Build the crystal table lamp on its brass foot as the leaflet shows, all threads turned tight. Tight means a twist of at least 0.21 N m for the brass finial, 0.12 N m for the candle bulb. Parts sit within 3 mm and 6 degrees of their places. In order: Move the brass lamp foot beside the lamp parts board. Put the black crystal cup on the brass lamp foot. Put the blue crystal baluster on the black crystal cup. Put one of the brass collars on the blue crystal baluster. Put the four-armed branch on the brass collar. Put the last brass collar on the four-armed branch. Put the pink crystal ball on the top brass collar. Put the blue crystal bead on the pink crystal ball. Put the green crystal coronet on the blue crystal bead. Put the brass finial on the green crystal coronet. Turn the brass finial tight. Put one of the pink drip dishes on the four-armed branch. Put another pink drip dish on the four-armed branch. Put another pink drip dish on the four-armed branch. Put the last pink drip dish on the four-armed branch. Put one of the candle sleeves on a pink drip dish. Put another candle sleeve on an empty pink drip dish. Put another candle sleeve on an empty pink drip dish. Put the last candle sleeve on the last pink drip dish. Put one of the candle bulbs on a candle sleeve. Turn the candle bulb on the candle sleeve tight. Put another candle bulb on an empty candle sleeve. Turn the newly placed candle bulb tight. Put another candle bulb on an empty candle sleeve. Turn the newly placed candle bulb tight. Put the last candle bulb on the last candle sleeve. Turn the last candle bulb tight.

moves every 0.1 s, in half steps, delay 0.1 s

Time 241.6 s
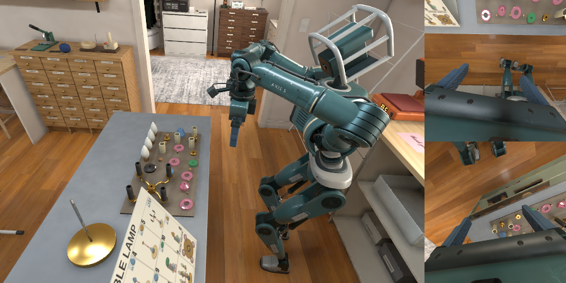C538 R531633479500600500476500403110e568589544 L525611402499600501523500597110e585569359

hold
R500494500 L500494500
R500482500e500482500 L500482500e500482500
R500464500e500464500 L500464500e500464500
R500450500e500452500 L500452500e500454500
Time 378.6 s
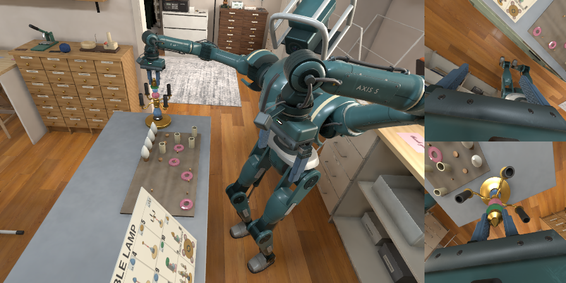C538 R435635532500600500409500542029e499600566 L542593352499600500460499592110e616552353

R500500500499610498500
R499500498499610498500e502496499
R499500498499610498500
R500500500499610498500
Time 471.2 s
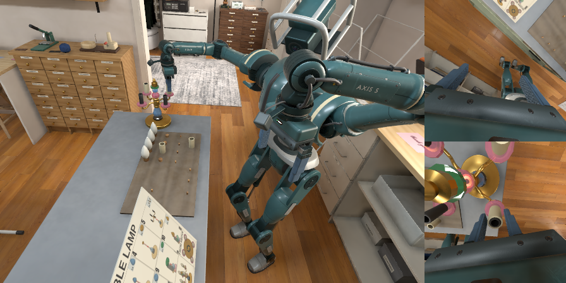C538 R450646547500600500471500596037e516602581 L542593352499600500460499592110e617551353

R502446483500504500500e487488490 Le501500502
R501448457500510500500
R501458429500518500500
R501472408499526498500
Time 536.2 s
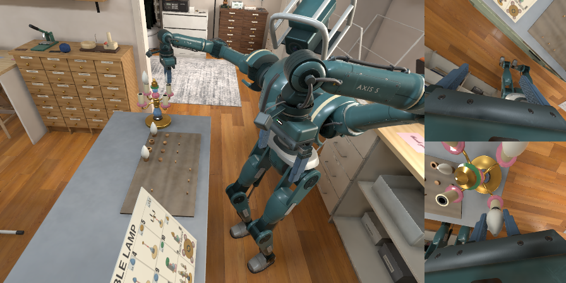C538 R450636547500600500475500597033e514601580 L542593352499600500460499592110e617551353

R500504500500612500500
R500504500500612500500
R500504500500610500500
R500504500500612500500e504494502 Le500500500
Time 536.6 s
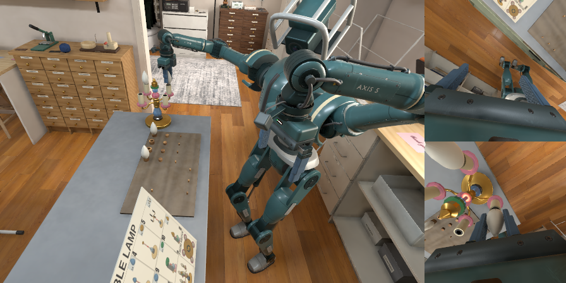C538 R450636547500600500552500585033e514601580 L542593352499600500460499592110e617551353

R500504500500612500500
R500504500500612500500
R500504500500612500500
R499504498499612498500
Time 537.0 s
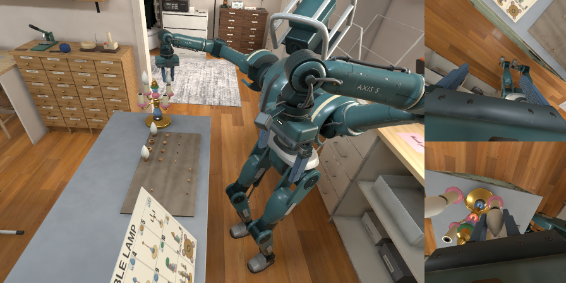C538 R450636547500600500598500522033e515600580 L542593352499600500460499592110e617551353

R499504498499612498500
R499504498500612500500
R499504498500606500500
R499504498500566500500
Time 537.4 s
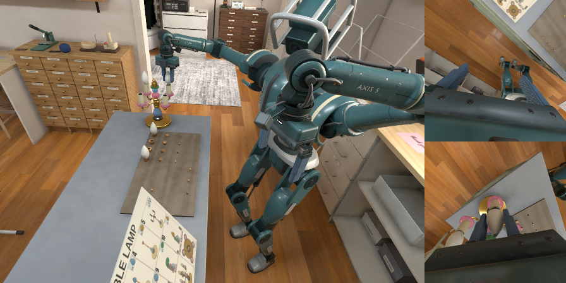C538 R450636547500600500580500440033e514601580 L542593352499600500460499592110e617551353

R499504498500526500500
hold
hold
R499504498500500500510
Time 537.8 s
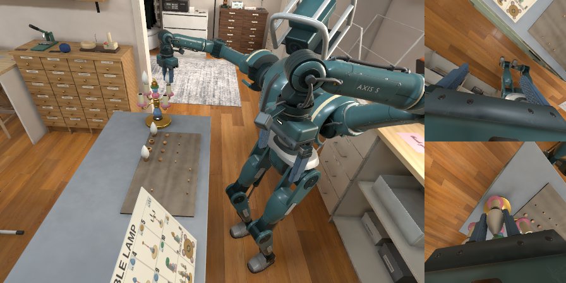C538 R450636547500600501577500437033e514601580 L542593352499600500460499592110e617551353

R499504498500500500509
hold
hold
R500498500498492501500
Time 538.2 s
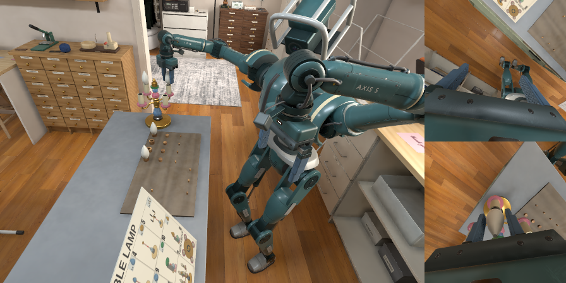C538 R450637547500600501577500436042e514601580 L542593352499600500460499592110e617551353

R500500500500454500500
R500500500500412500500
R500500500500390500500
R498500501500386500500
